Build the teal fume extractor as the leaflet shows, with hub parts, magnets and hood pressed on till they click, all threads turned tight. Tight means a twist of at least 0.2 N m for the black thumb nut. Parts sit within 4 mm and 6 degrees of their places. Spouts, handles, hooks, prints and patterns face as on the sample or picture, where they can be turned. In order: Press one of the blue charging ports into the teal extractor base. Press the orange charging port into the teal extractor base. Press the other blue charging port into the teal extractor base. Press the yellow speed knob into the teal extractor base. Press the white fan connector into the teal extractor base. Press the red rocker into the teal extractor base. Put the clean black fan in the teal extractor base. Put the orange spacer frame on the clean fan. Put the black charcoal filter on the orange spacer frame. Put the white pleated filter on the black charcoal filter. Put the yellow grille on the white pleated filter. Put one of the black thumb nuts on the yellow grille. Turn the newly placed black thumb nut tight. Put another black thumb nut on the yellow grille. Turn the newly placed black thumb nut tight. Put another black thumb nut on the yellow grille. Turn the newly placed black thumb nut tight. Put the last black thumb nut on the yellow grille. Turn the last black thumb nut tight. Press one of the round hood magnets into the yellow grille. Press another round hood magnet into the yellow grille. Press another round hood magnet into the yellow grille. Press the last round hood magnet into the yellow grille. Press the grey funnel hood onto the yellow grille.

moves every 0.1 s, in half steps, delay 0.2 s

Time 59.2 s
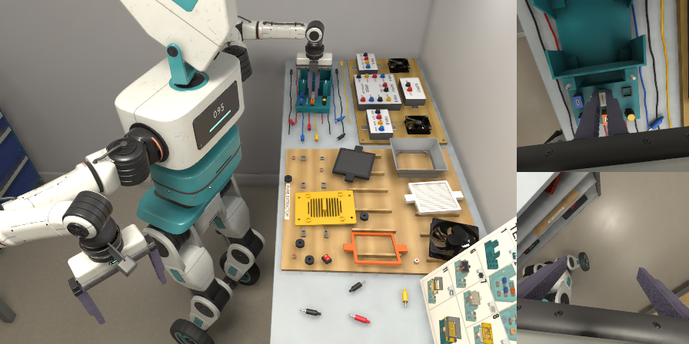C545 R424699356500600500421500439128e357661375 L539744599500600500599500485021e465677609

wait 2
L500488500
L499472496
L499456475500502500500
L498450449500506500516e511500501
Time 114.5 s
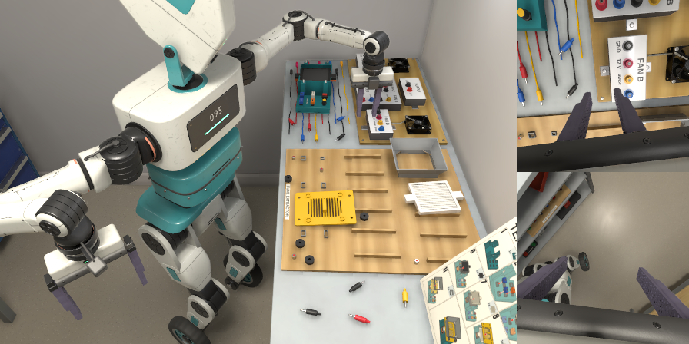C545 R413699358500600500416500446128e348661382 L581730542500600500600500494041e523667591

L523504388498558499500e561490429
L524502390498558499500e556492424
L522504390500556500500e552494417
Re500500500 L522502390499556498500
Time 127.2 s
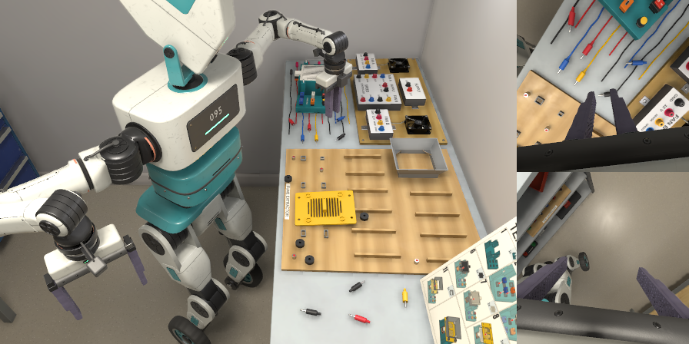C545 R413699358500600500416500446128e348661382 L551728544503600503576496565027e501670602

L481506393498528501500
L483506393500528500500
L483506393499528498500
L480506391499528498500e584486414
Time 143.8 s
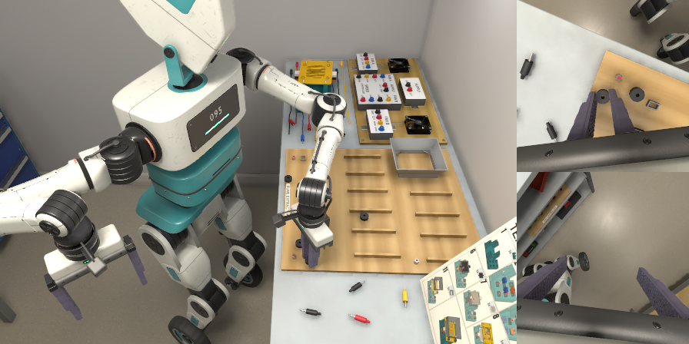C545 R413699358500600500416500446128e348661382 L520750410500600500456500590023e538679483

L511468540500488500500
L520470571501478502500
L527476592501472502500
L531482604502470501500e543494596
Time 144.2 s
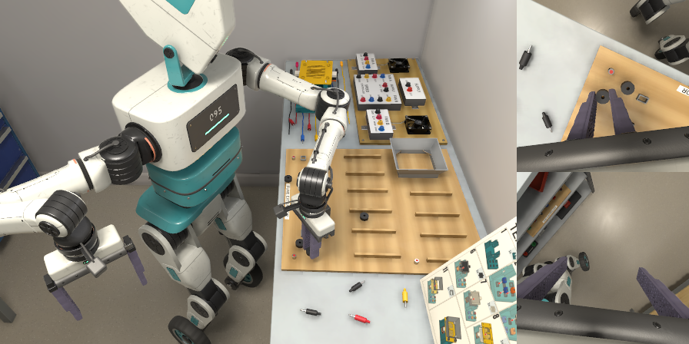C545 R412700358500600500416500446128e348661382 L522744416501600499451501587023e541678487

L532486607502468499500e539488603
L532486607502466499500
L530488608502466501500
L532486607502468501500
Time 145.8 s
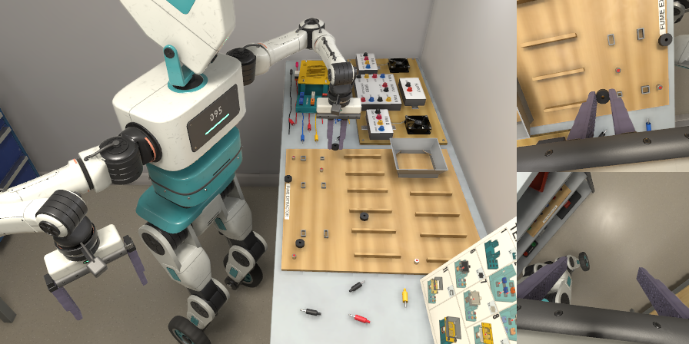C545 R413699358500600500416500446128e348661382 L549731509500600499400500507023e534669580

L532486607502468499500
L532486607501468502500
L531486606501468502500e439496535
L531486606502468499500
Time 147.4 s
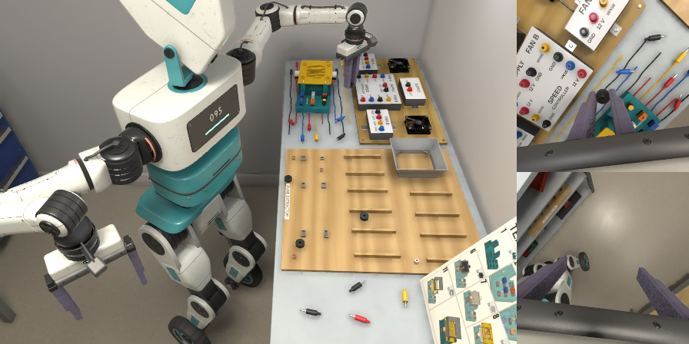C545 R413699358500600500416500446128e348661382 L571724585500600499425500434023e499664603

B500500505
B500500519
B500500537
R502500501 L499500502 B500500549
L499500502500498500500 B500500550
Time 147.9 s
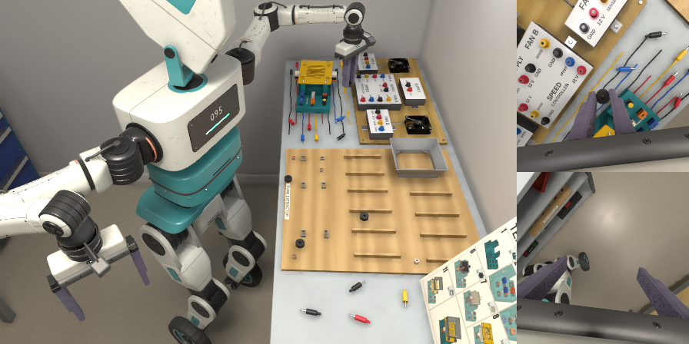C545 R415699357500600500417500444128e350661380 L569724588500600500426500432023e496664605

B500500541
B500500523
L501500498
R498500499 L503500497501502502500
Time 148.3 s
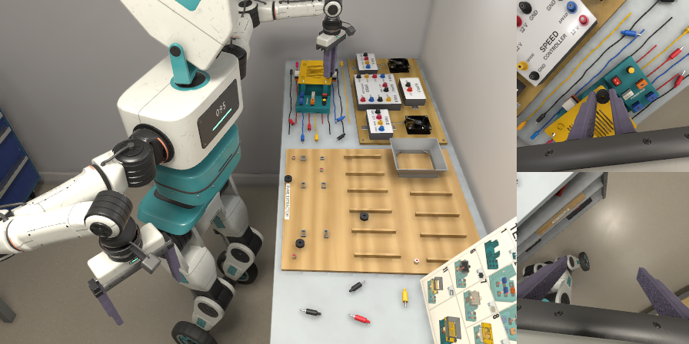C545 R434699356500600500426500433128e366661369 L553724606500600500437500422023e478664612

hold
L500500500
hold
hold
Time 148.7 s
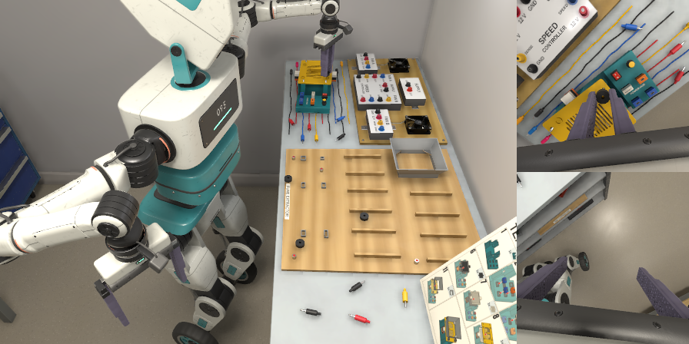C545 R435699356500600500427500432128e367661369 L552724607499600500437499422023e478664613

hold
L499506498
L498512499
hold
hold
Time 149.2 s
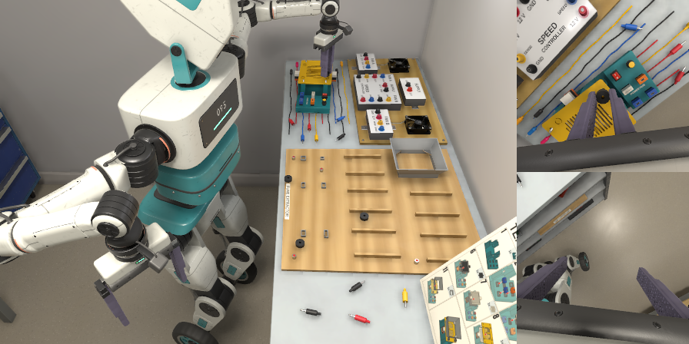C545 R435699356500600500427500432128e367661369 L552725607500600500437500422023e478664613

L500500500
hold
L500502500
L500512500
L500520500500498500500
L501520502
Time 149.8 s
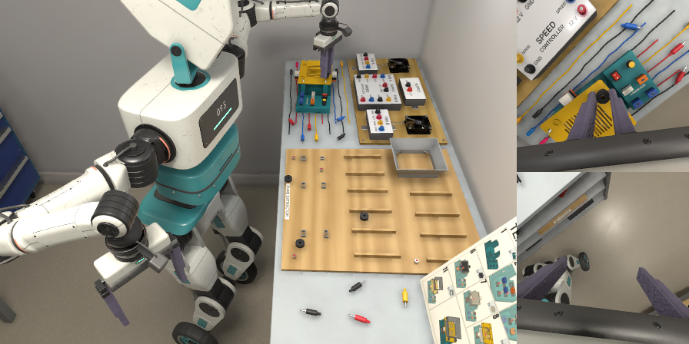C545 R435699356500600500427500432128e367661369 L552726607500600500437500422023e477664613

L501516502
L500508500
L500502500502500499500
hold
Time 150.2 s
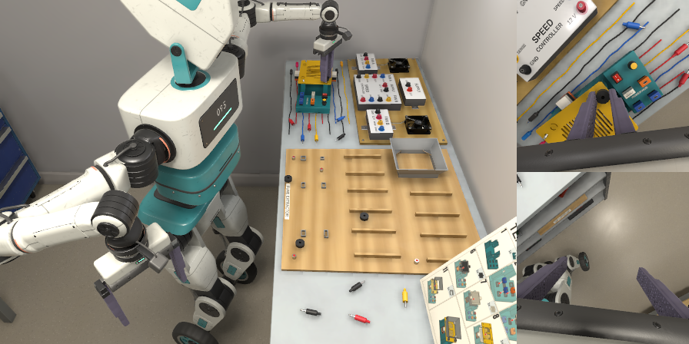C545 R435699356500600500427500432128e367661369 L552730607500600499438499421023e477664613

hold
L500502500502544499500
L501502502502588499500
L501502502500604500500
L501502502500606500500e498504501
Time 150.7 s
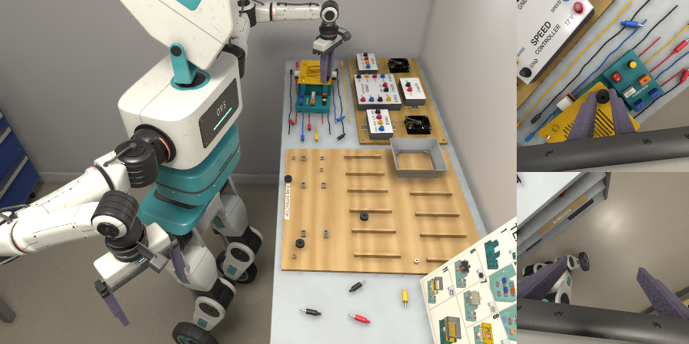C545 R435699356500600500427500432128e367661369 L552730607500600500429500430023e477663613

L500502500500606500500
L500502500500604500500
L500502500500604500500e498504501
L502502499500604500500
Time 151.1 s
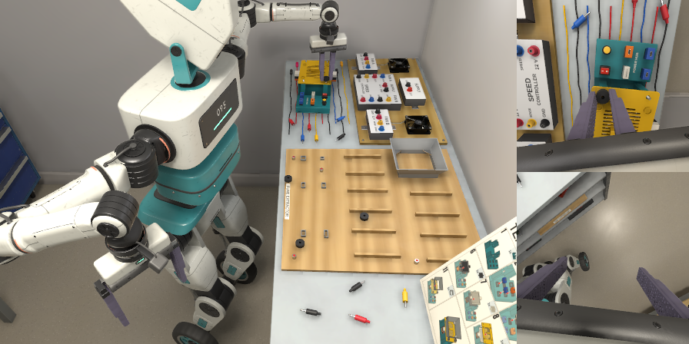C545 R435700356500600500427500432128e367661369 L552730607500600500400500501023e477664613

L502502499500604500500
L502502499500604500500
L500502500500606500500e498502501
L500502500500606500500
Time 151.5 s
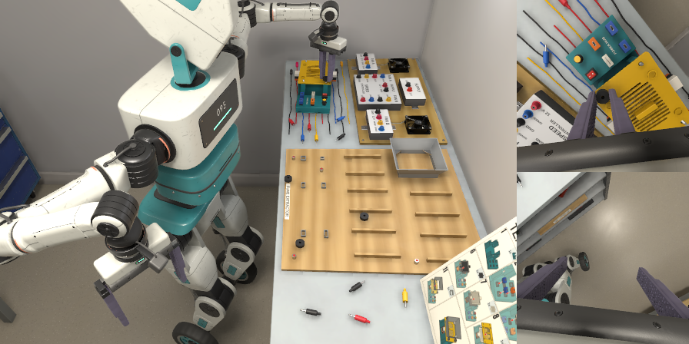C545 R435699356500600500427500432128e367661369 L552730607500600500430500571023e477664613

L500502500500604500500
L500502500500604500500e500502500
L500502500500604500500
L500502500500604500500
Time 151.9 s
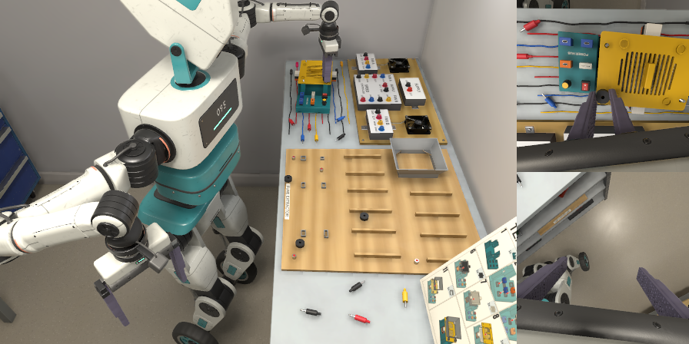C545 R435699356500600500427500432128e367661369 L552730607500600500501500600023e477664613

L500502500500604500500e500502500
L500502500500604500500
L500502500500606500500
L500502500500606500500
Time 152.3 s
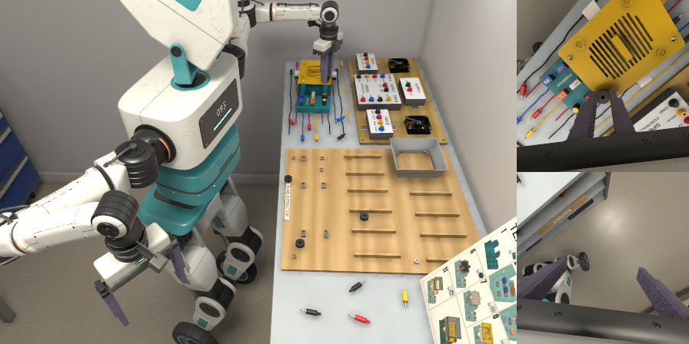C545 R435700356500600500427500432128e367661369 L552730607500600500571500570023e477664613

L500502500500604500500e502506501
L500502500500604500500
L500502500500604500500
L500502500500604500500
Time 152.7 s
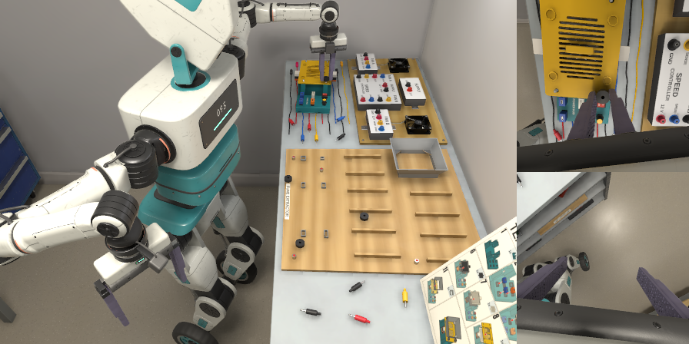C545 R435699356500600500427500432128e367661369 L552730607500600500600500499023e477665613

L500502500500604500500e500504500
L500502500500606500510
L500502500500606500500
L500502500500598500500
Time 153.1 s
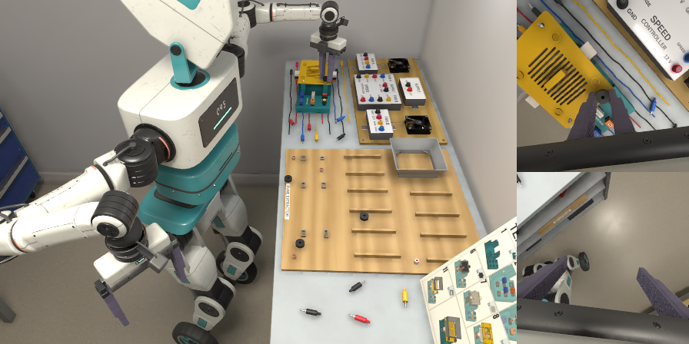C545 R435700356500600500427500432128e367661369 L552730607500600500570500428023e477665613

L500502500500560500500
L500500500500522500500
hold
hold
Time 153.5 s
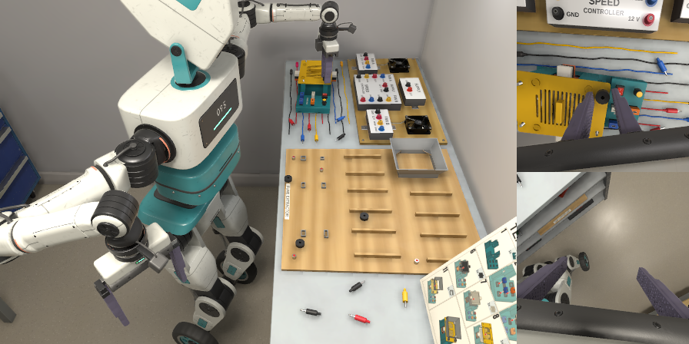C545 R435699356500600500427500432128e367661369 L552731607500600500511500401033e477664613

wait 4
L498500501
hold
hold
hold
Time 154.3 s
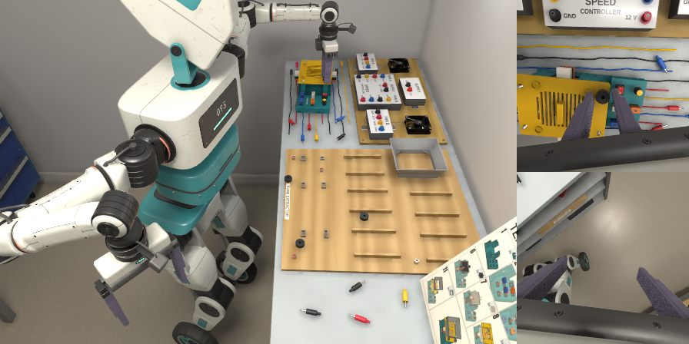C545 R435699356500600500427500432128e367661369 L552731607500600500510500400033e477664613

L500500500500454500500e498504501
L500500500500408500500
L500500500500392500500
L500500500500390500500e498502501
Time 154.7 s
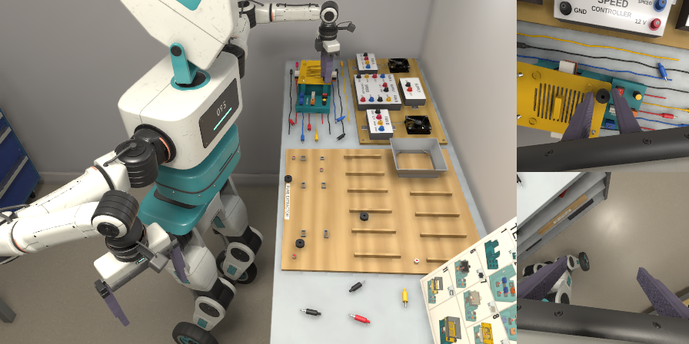C545 R435699356500600500427500432128e367661369 L552731607500600500533500406033e477664613

L501500502500390500500
L501500502500390500500
L500500500500390500500
L500500500500390500500e498502501
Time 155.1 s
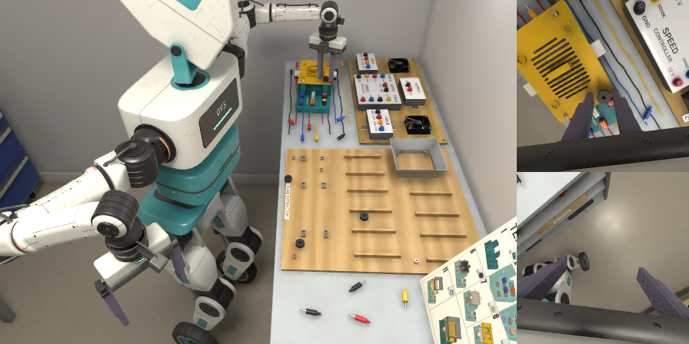C545 R435699356500600500427500432128e367661369 L552731607500600500592500460033e477665613

L502500499500390500500
L502500499500390500500
L500500500500390500500e500500500
L500500500500390500500
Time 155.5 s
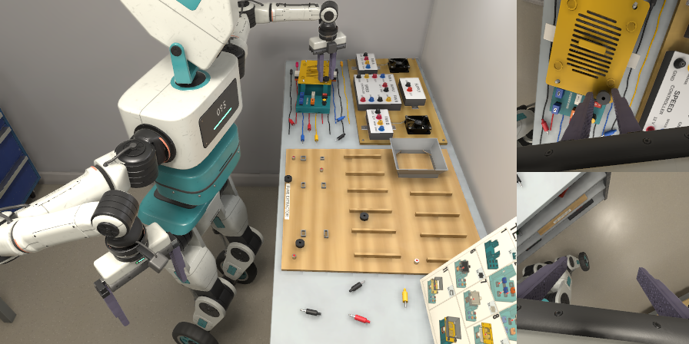C545 R435699356500600500427500432128e367661369 L552731607500600500591500541033e477664613

L500500500500390500500
L500500500500392500500e500500500
L500500500500392500500
L500500500500390500500
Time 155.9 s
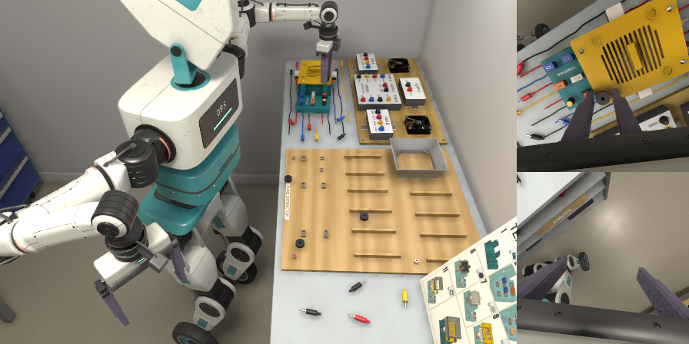C545 R435699356500600500427500432128e367661369 L552731607500600500532500595033e477664613

L500500500498390501500e500500500
L499500498498390501500
L500500500500390500500
L500500500500390500500e504504501
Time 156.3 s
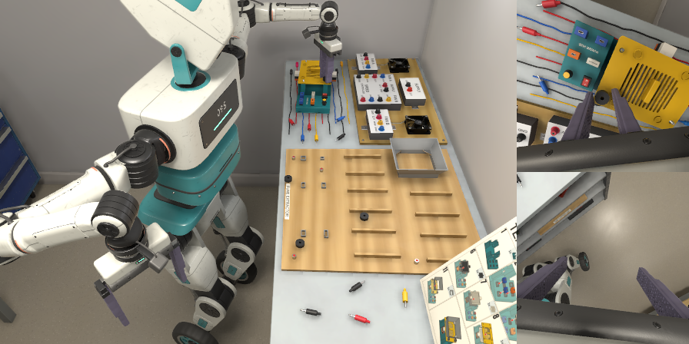C545 R435699356500600500427500432128e367661369 L552731607500600500452500588033e477664613

L500500500500390500500
L502500499500390500500
L500502500500390500500
L500500500500390500500e500502500
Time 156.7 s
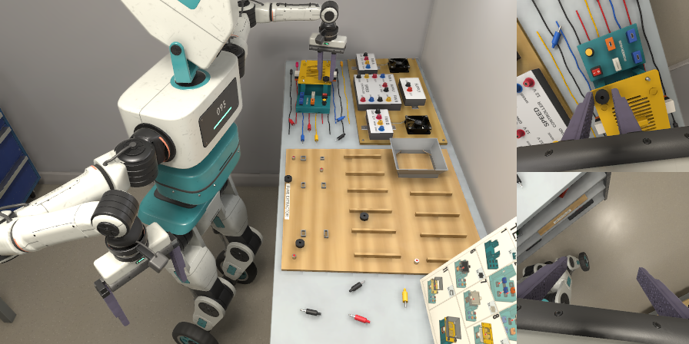C545 R435699356500600500427500432128e367660369 L552731607500600500403500524033e477664613

L500500500500390500500
L500498500500392500485
L500498500500392500500
L500500500500398500500e498502501
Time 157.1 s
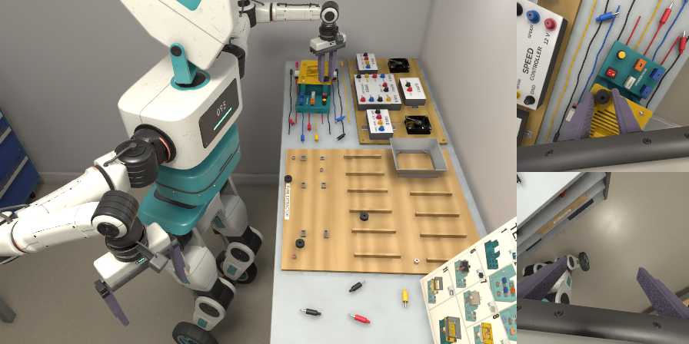C545 R435699356500600500427500432128e367661369 L552731607499600500417500445033e477664613

L500502500499438498500
L500500500500488500500
L500500500500544500500
L500500500500588500500
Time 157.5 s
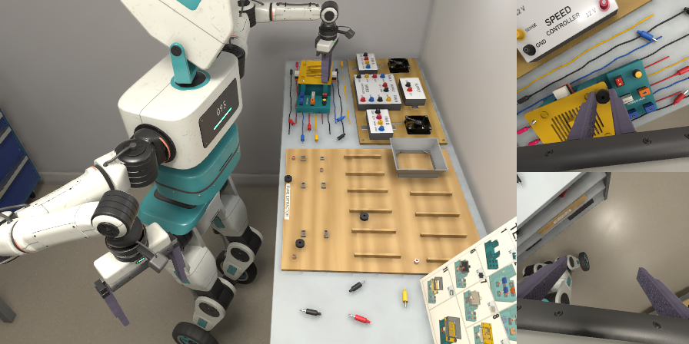C545 R435699356500600500427500432128e367661369 L552730607500600500460500408023e477663613

L500500500500608500493
L500500500500610500504e498506501
L500500500500610500500
L500500500500610500500
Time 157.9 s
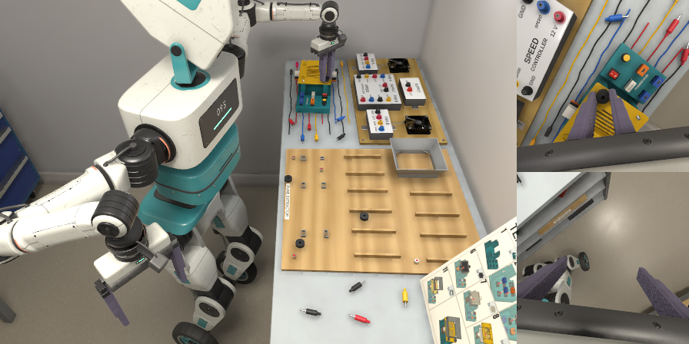C545 R435699356500600500427500432128e367661369 L552730607500600500413500451023e477663613

L500500500500610500500
L500500500500610500500e498504501
L498500501500610500500
L498500501500610500500
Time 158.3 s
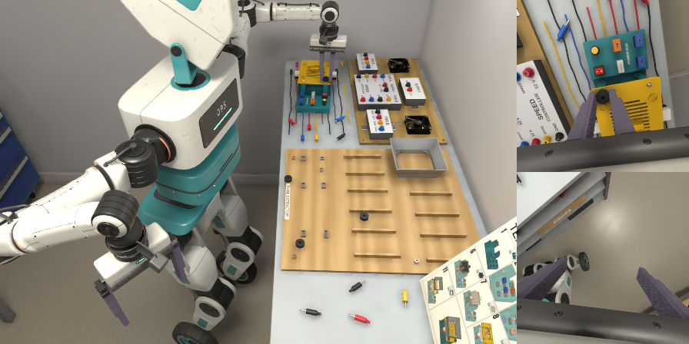C545 R435699356500600500427500432128e367661369 L552731607500600500405500531023e477663613

L498500501500610500500
L498500501500610500500e496506501
L498500501500610500500
L498500501500610500500
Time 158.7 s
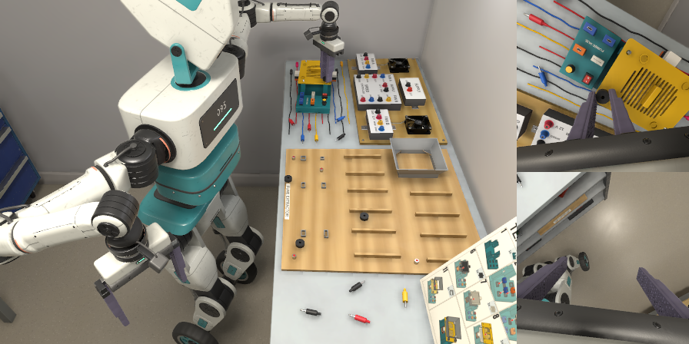C545 R435699356500600500427500432128e367661369 L552731607500600500458500591023e477663613

L498500501500608500500
L498500501500608500500
L498500501500610500500e498504501
L499500502500610500500
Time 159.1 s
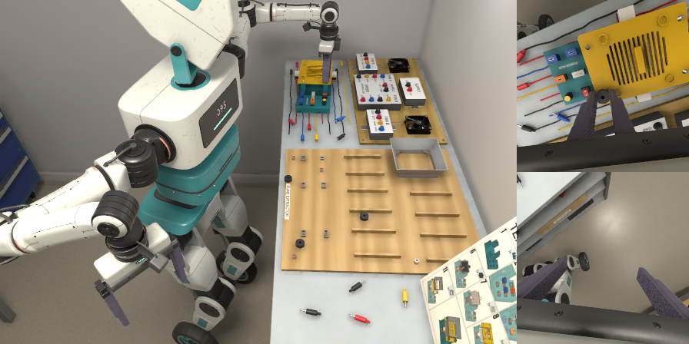C545 R435699356500600500427500432128e367661369 L552731607500600500538500592023e477664613

L499500502500610500500
L499500502500610500500
L499500502500610500500e498504501
L499500502500610500500
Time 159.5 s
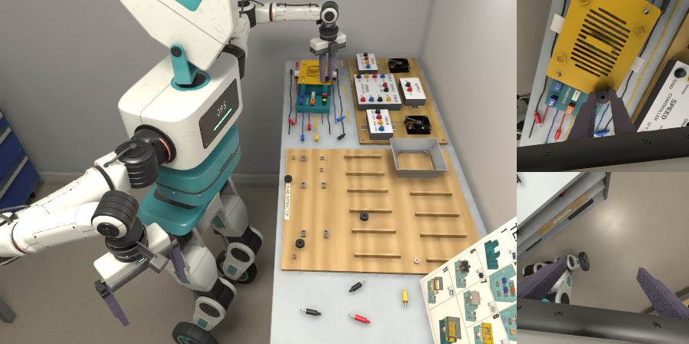C545 R435699356500600500427500432128e367661369 L552731607500600500594500534023e477664613

L499500502500610500500
L499500502500610500500
L499500502500610500500e498504501
L501500502500608500510
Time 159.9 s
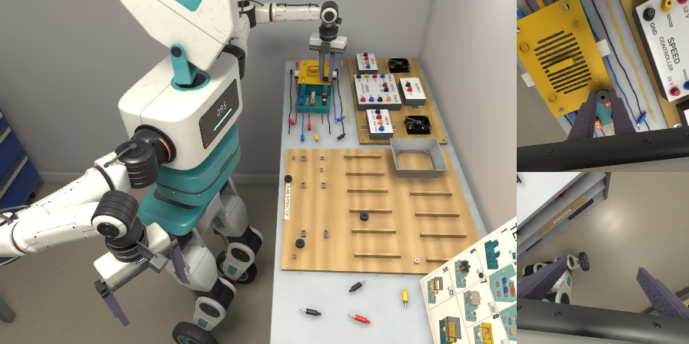C545 R435699356500600500427500432128e367661369 L552731607500600500589500454023e477664613

L501500502502608499500
L501500502502602499500
L501500502500564500500
L500500500500524500500
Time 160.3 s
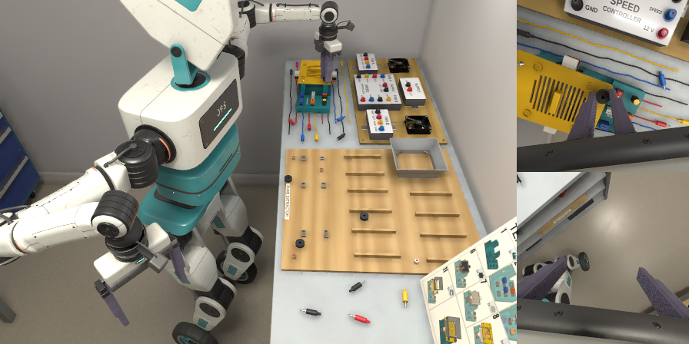C545 R435699356500600500427500432128e367661369 L552731607500600500527500404023e477664613

hold
hold
hold
hold
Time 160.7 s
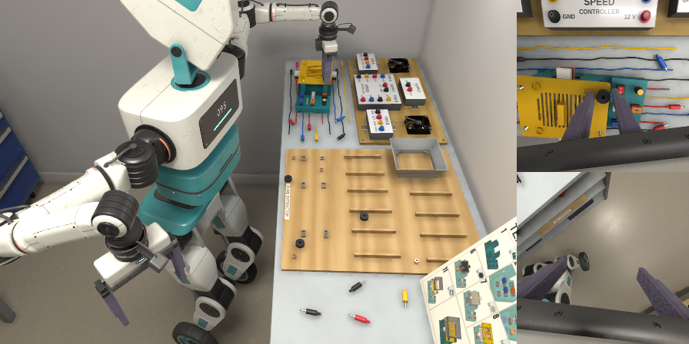C545 R435699356500600500427500432128e367661369 L552731607500600500508500400033e477664613

L500500500500454500500e504508501
L500500500500408500500
L500502500500390500500
L500502500500390500500
L500500500500390500500e500502500
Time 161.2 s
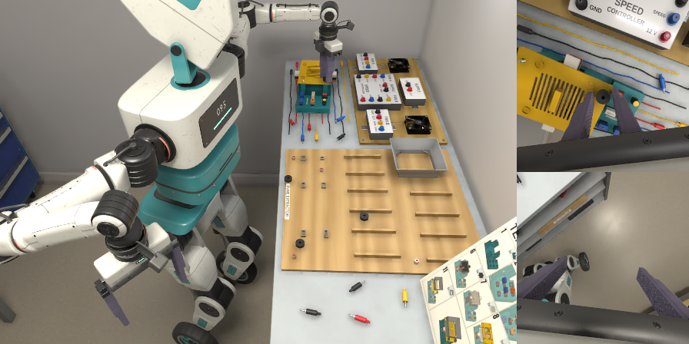C545 R435699356500600500427500432128e367661369 L552731607500600500550500413033e477665613

L500500500500390500500
L500500500500390500500
L500498500500390500500
L500500500500390500500e498500501
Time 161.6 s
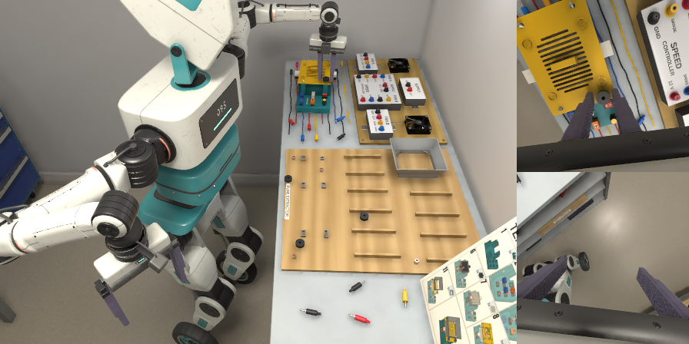C545 R435699356500600500427500432128e367661369 L552731607500600500598500478033e477665613

L500500500500390500500
L500500500500390500500
L500500500500390500500e498504501
L500500500500390500500
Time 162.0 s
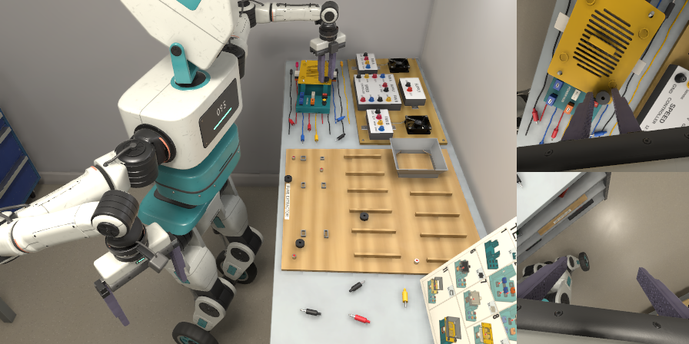C545 R435699356500600500427500432128e367661369 L552731607500600500582500557033e477664613

L500500500500390500500
L500500500500390500500
L500500500500390500500e498502501
L500500500500390500500
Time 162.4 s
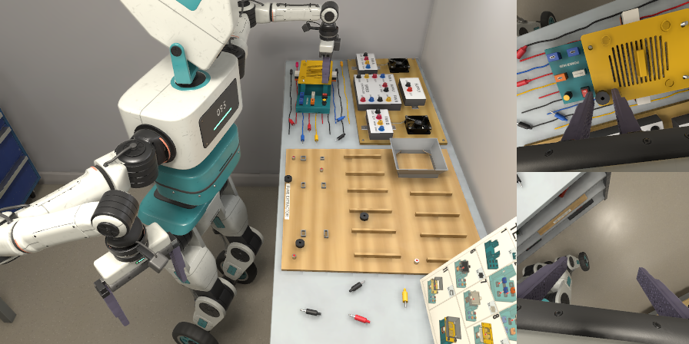C545 R435699356500600500427500432128e367661369 L552731607500600500513500599033e477664613

L500500500500390500500
L500500500500390500500
L500500500500390500500e498504501
L500500500500390500500
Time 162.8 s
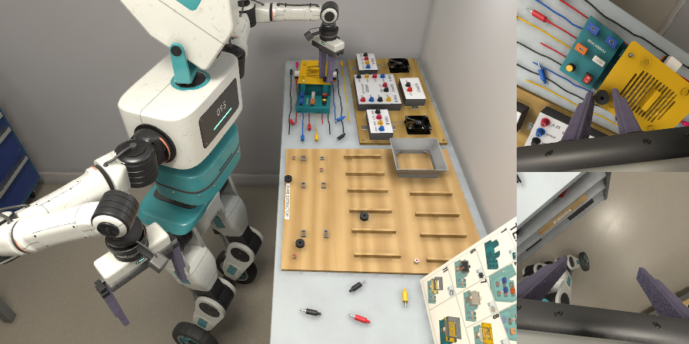C545 R435699356500600500427500432128e367661369 L552731607500600500436500577033e477664613

L502500499500390500500
L500500500500390500500
L500500500499390498500e498502501
L500500500499390498500
